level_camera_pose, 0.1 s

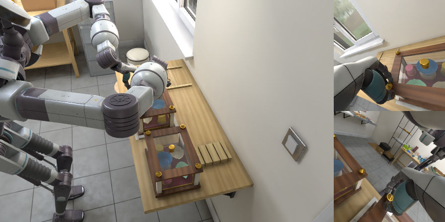R -126 901 920, 0 100 1, -84 0 -55, 25, tips 21 35 153, 34 80 154, 9 80 154. L -192 901 1141, 0 100 -1, -63 0 -77, 23, tips 21 -36 153, 33 -80 155, 9 -80 154. Base. Camera 1067, 1 70 72, 100 -1 0
R468725480500600501416500445025t500500500i500500500m500500500 L452725535500600499437500423023t500500500i500500500m500500500 B500500500

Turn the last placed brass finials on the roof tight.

R468725480500600501416500446016t500505500i500496500m500496500 L452725535500600500436500423014t500494500i501505500m500503500
